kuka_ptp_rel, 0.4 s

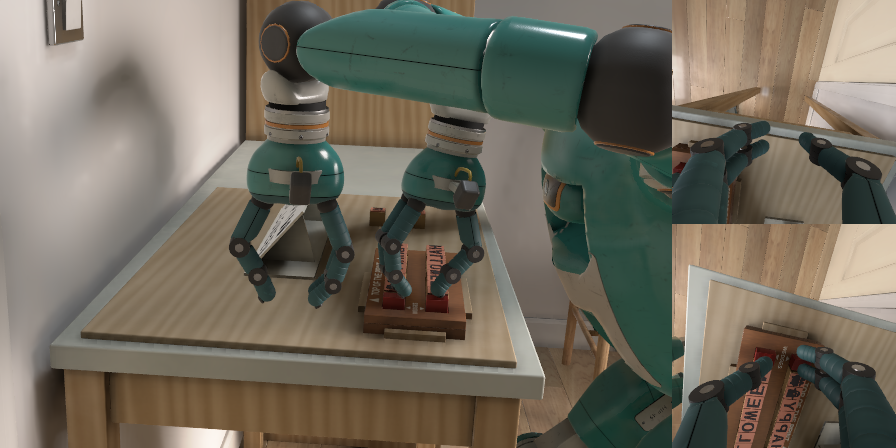R joints 143 7 -81 78 99 -85 93, 382 225 64, 16 2 -99, 98 14 16, 26, tips 0 -21 144, 12 22 147, -12 22 147. L joints 127 86 -84 100 -75 91 40, 526 308 89, 1 0 -100, 100 -3 1, 31, tips 0 25 145, 12 -23 146, -12 -24 147. Torso joints 319. Base. Camera 559 1097 382, -9 -96 -28, -100 8 3

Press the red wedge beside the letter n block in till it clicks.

R: PTP_REL {A1 -0.56, A2 -0.19, A3 -0.39, A4 0.14, A5 -0.49, A6 0.43, A7 0.17}
R: GRIP(31.7)
R: SET_thumb({thumb_x 0.0, thumb_y -3.5, thumb_z 1.4})
L: PTP_REL {A1 -0.03, A2 -0.03, A3 -0.01, A4 -0.14, A5 0.00, A6 -0.01, A7 -0.11}
L: GRIP(31.3)
